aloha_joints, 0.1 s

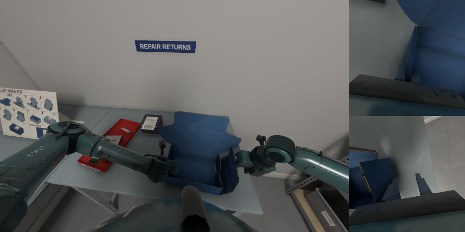R joints 41 64 -60 125 61 -77 61, 376 -239 90, 17 12 -98, -8 -99 -14, 46. L joints 66 30 -111 118 19 -77 102, 400 72 31, 57 -6 -82, -8 -100 1, 9. Torso joints 502. Base. Head 7 40. Camera 112 10 580, 76 9 -64, 12 -99 0
[1.157, 0.523, -1.932, 2.058, 0.336, -1.347, 1.780, 0.08, 0.716, 1.119, -1.051, 2.175, 1.062, -1.345, 1.070, 0.42, 0.502, 0.000, 0.000, 0.000, 0.119, 0.701]

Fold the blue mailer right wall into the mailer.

[1.138, 0.525, -1.944, 2.043, 0.281, -1.334, 1.806, 0.00, 0.758, 0.991, -1.099, 2.252, 0.880, -1.514, 1.226, 0.56, 0.501, 0.000, 0.000, 0.000, 0.119, 0.701]
